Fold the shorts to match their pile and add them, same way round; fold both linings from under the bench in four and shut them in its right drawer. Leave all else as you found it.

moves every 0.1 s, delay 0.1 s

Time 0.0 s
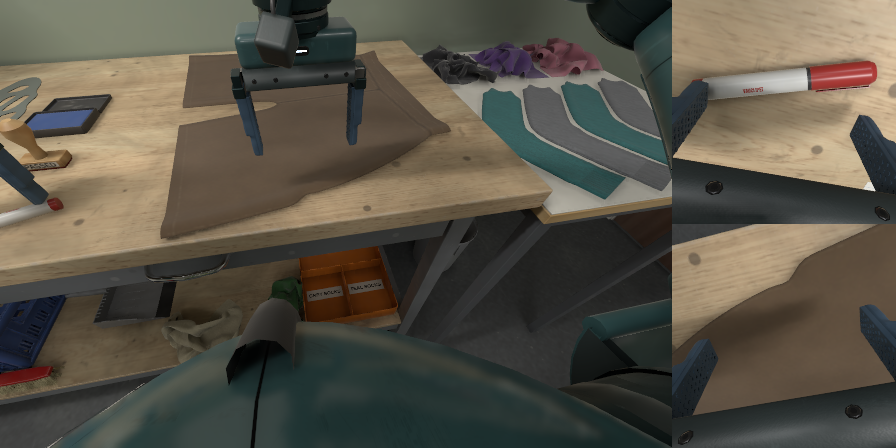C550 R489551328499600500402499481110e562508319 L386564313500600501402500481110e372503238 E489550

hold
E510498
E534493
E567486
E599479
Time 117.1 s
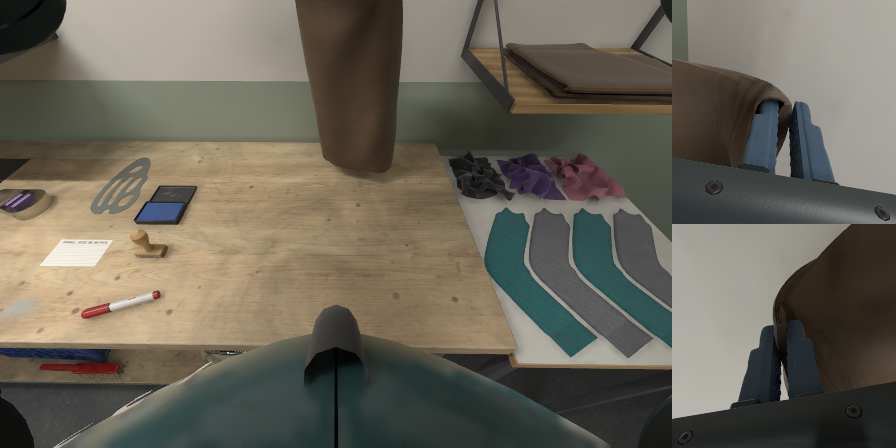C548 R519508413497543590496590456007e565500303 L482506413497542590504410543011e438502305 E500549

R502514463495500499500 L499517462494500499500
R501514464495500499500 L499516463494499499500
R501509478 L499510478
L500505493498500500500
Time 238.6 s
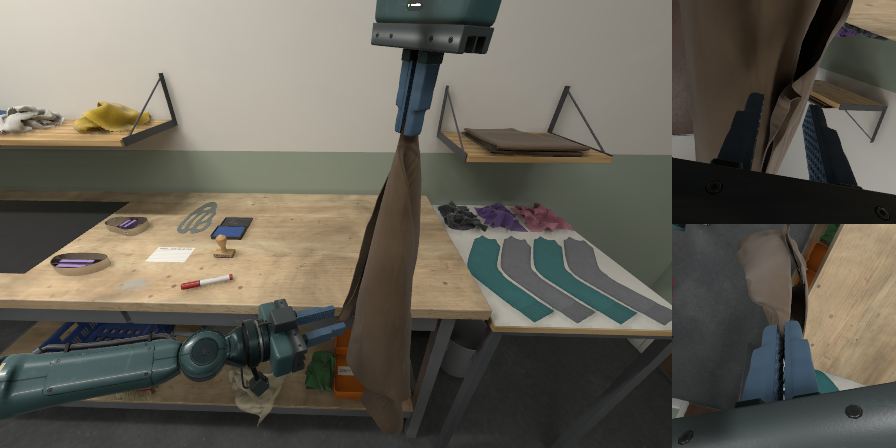C531 R520518334495600507443491581004e577495289 L499601334587518545454500589032e385571280 E500532

hold
hold
hold
hold
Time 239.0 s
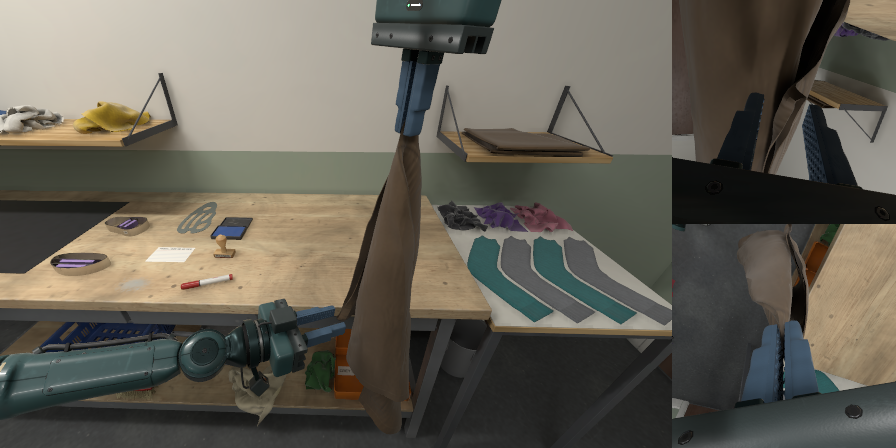C531 R520518334495600507443491582004e577495289 L499601334587518545454500589032e385570280 E500532

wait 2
L503500502
L507500504
L508500504
L508500504
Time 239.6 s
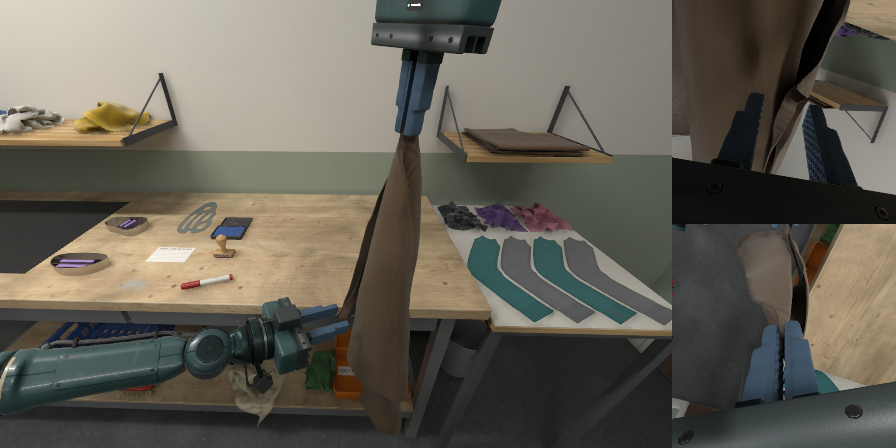C531 R520518334495600507443491582004e577495289 L501601335587518545454500589032e387570282 E500532

L508500504
L508500504
hold
L501500501
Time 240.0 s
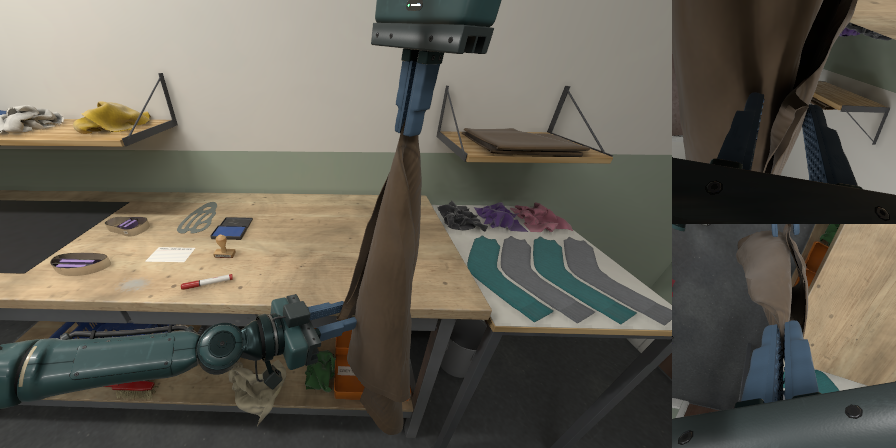C531 R520518334495600507443491582004e577495289 L504601337587518545454500589032e389570285 E500532

hold
L500500500500500500468
hold
hold
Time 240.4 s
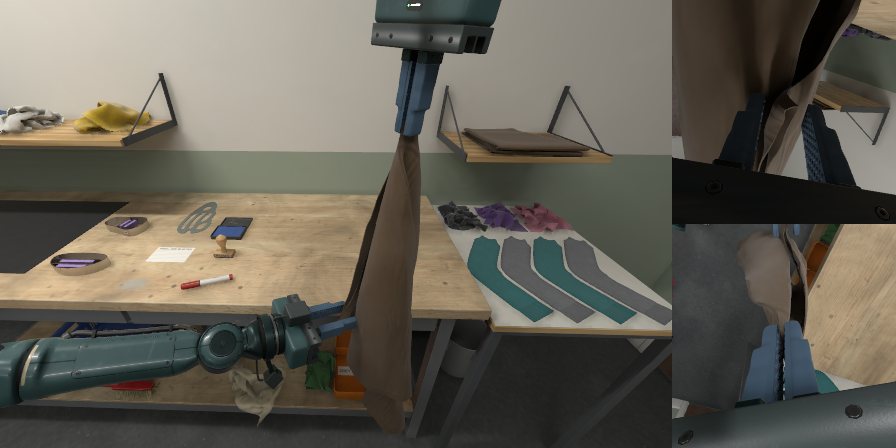C531 R520518334495600507443491581004e577495289 L504601337587518545454500589021e390569285 E500532

hold
hold
hold
hold
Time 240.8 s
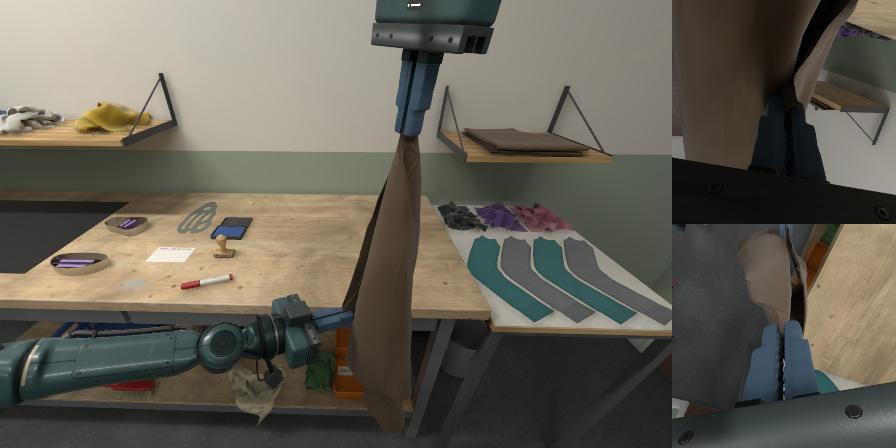C531 R520518334495600507443491582004e577495289 L504601337587518545454500589003e390570285 E500532

hold
hold
hold
hold
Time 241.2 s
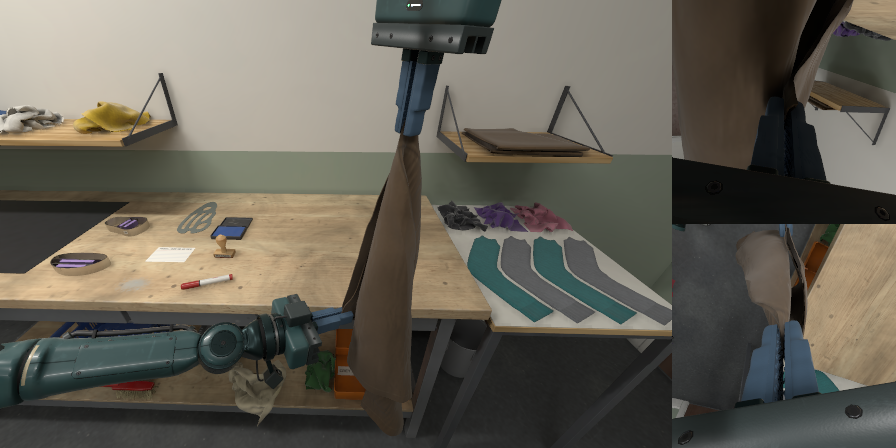C531 R520518334495600507443491582004e577495289 L504601337587518545454500589003e390570285 E500532

hold
hold
hold
hold
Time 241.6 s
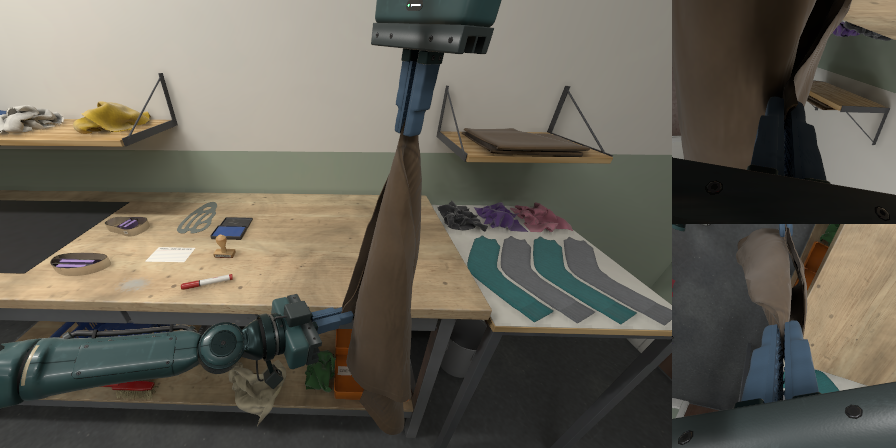C531 R520518334495600507443491582004e577495289 L504601337587518545454500589003e390570285 E500532

hold
hold
hold
R504504500500502499500 L495496500498503504500
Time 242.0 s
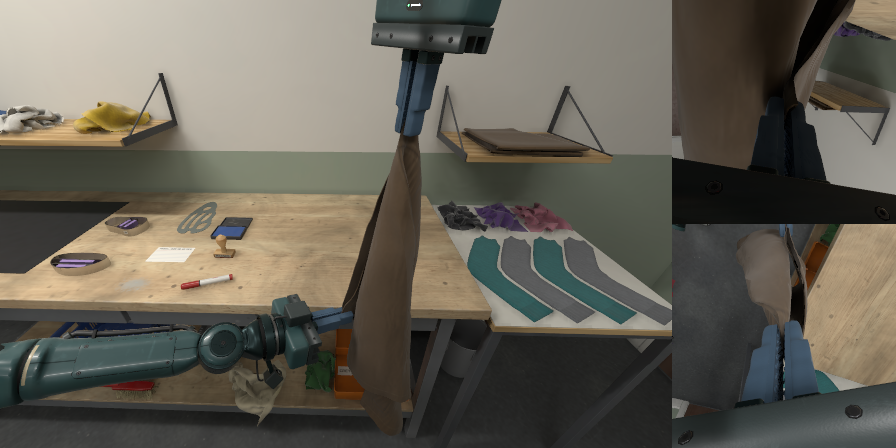C531 R520518334495600507443491582004e577495289 L504601337587518545454500589003e390570285 E500532

R508509501500505499500 L489492500497506508500
R511511501500506500500 L486490500497507510500
R511511501500506500500 L485491500496507510500
R510511501499505500500 L485490500496507510500
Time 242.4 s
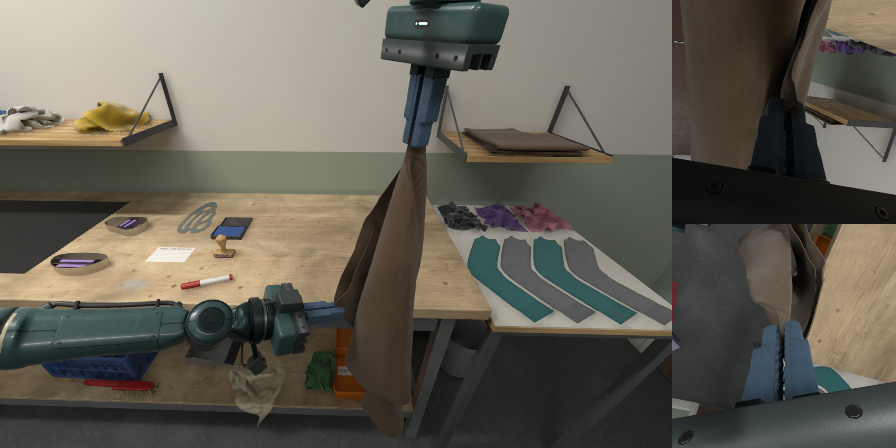C531 R524523334496600507449492586004e581496289 L499597337588531536463499593003e387554288 E500532

R510511501499505500500 L485490501496507510500
R510511501500506500500 L485490501496507509500
R510510501500506499500 L486490500496506509500
R510510500499506499500 L486490499497507510500e500474499
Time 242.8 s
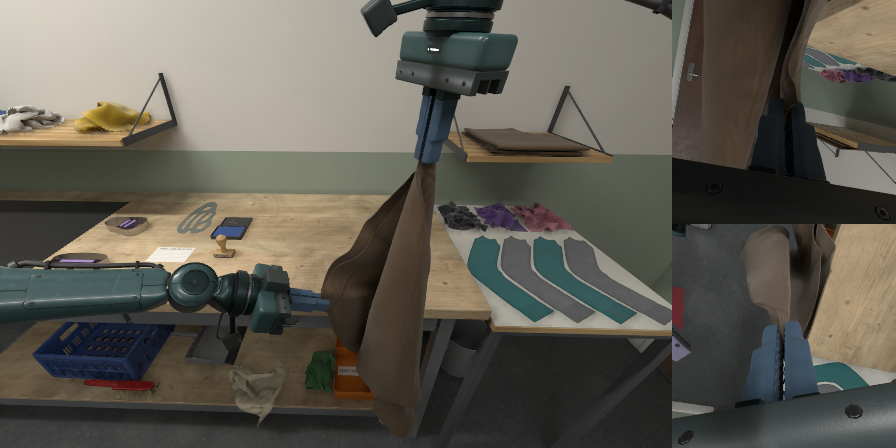C531 R529528335497600507457493590004e586499289 L492592337586545525472500596003e385542287 E500532

R510511500499506500500e509502497 L485490500497507510500e501476499
R510511501500505500500 L485490501496507510500
R510510501500505500500 L485490500496507510500
R510510501499506500500 L485490500496507509500
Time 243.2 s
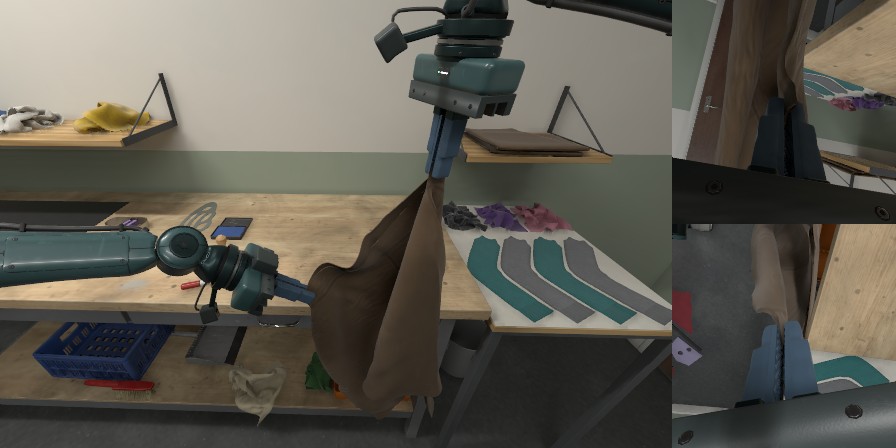C531 R533533335498600506464494593004e590500288 L486588337580559513482502598003e385534287 E500532

R510510501499506500500 L485489500496507509500
R510511501500506499500 L485489500497507510500
R510512501500506499500 L486489500497507510500
R510513500499505501500 L488489500498505510500
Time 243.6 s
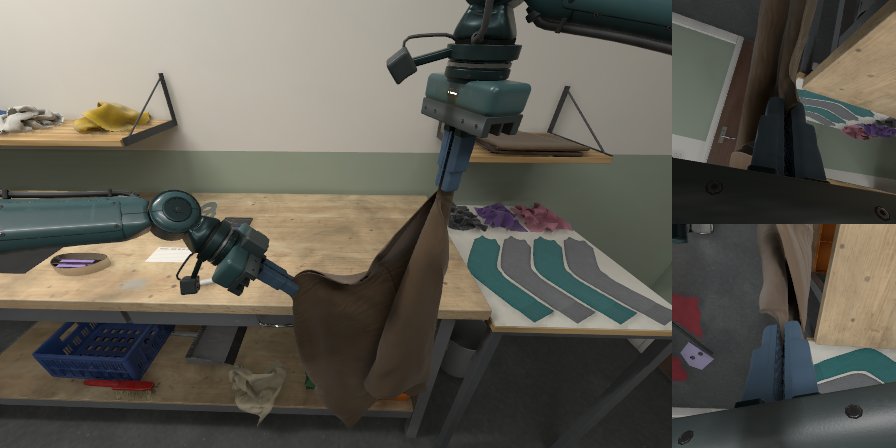C531 R537537335499600505472494596004e592502287 L480584337572569503491505599003e386529286 E500532

R510514501498505503500 L489488500500502511500e507477499
R510515501498505503500 L490488500501501512500
R509516501499505503500 L491487500501501512500
R509516501499504503500 L490487500500502512500
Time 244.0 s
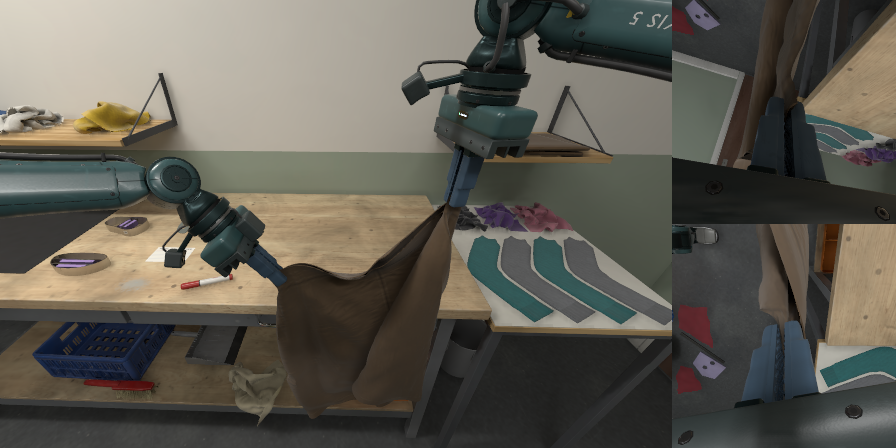C531 R541545336495600503481496598004e598507286 L475578337558581501494504600003e390519286 E500532

R509516501499505503500 L490486500500502511500
R509516501499505503500 L490486500501502511500
R509516501499505503500 L490487500501501511500
R510515501498505503500 L490486500501501512500
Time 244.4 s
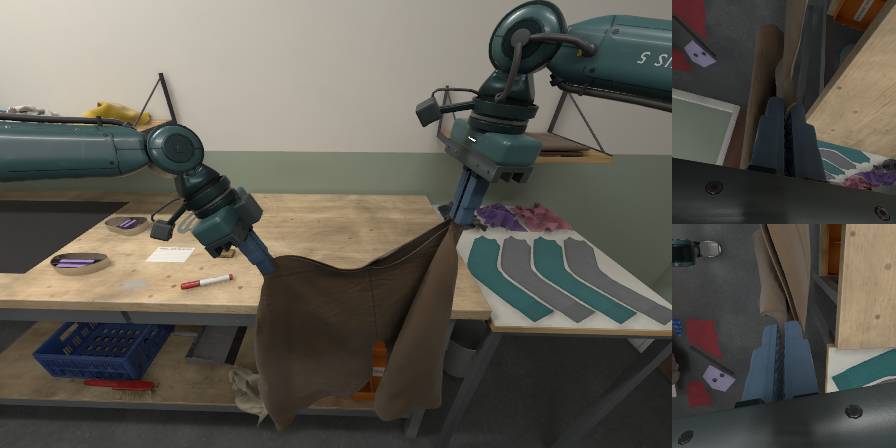C531 R545552336490600502488497599004e603511285 L471573337544590500496502600003e393512286 E500532

R510516501498505503500e509506495 L490486500501502512500
R510516501499504503500 L490486500500502512500
R509515501499504503500 L489486500500501511500e512483498
R509516501498505503500 L489486500501501511500
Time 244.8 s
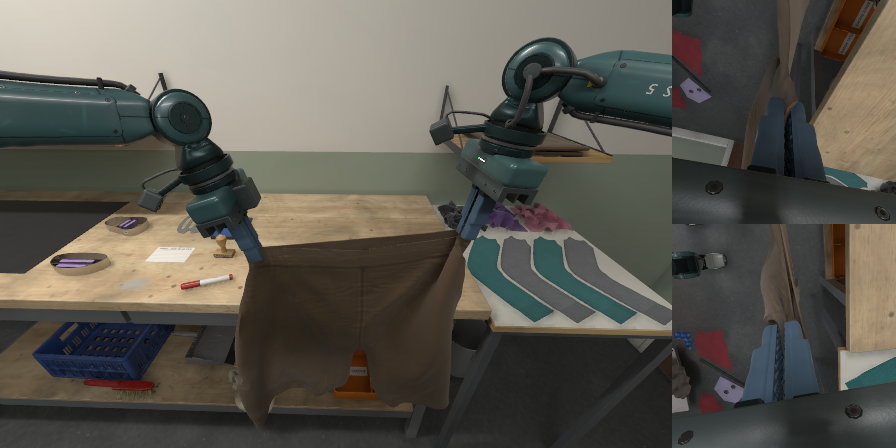C531 R549558337486599501494498600004e606514283 L467567337529596500498501600003e397507286 E500532

R510515501498505503500 L489487500501502511500
R509509501 L491492500500501508500
R507503501500502499500
hold
